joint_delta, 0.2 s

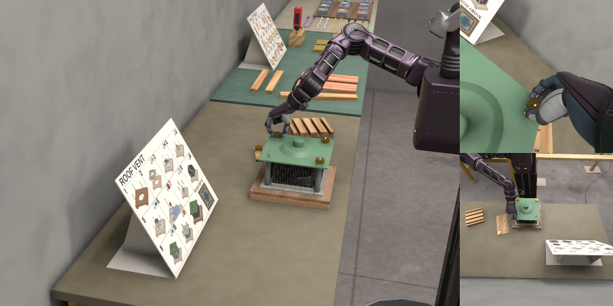R joints 112 20 -122 100 66 -58 93, 558 -17 151, 1 0 -100, 100 -2 0, 20, tips 17 23 104, 21 54 105, 3 57 106, -8 36 47, -18 35 43. Torso joints 675. Base. Camera 264 1825 951, 22 -88 -43, -97 -25 2

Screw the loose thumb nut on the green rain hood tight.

R500500500499502500499518t494490500i500512500m501508500r500499502l500500502 B500500500
